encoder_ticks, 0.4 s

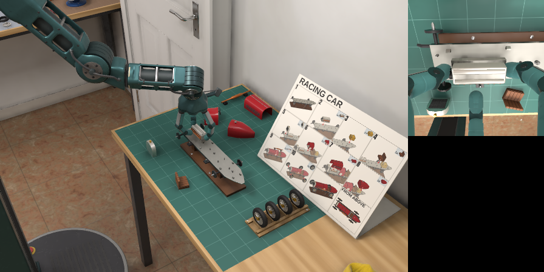R joints 25 32 52 39 -85 87, 532 -137 103, -2 -2 -100, -43 -90 2, 51, tips 0 -43 152, 41 23 152, -10 6 144. Torso joints 813. Base. Camera 65 -1184 997, 34 71 -62, 90 -44 -2
2330,2417,2634,2490,1077,3040,51,0,-43,152,41,23,152,-10,6,144,813,0,0,2048

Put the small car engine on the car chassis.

2330,2422,2602,2492,1098,3022,37,0,-17,145,6,9,140,-10,6,144,813,0,0,2048
